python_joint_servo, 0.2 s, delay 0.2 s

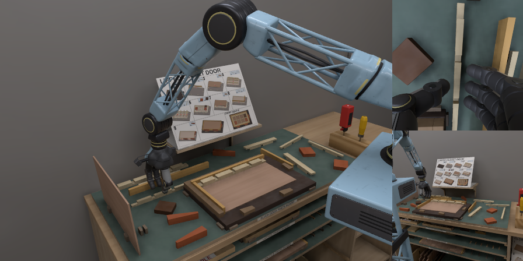R joints -17 63 -9 81 11 34 19, 834 146 915, 6 -1 -100, 96 -27 6, 24, tips 0 -25 175, 30 23 178, 0 22 178, -30 23 178. Torso joints 699. Base. Camera -25 807 1610, 64 -65 -40, -72 -69 -5
arm.servo_j([-0.290, 1.092, -0.153, 1.412, 0.199, 0.598, 0.332])
arm.gripper.move(0.024)
arm.move_thumb(0.000, -0.025, 0.175)
arm.move_index(0.030, 0.023, 0.178)
arm.move_middle(0.000, 0.022, 0.178)
arm.move_ring(-0.030, 0.023, 0.178)
torso.move(0.699)
base.move(0.000, 0.000, 0.000)

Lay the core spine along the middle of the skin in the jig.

arm.servo_j([-0.274, 1.129, -0.140, 1.398, 0.204, 0.569, 0.321])
arm.gripper.move(0.023)
arm.move_middle(0.000, 0.023, 0.178)
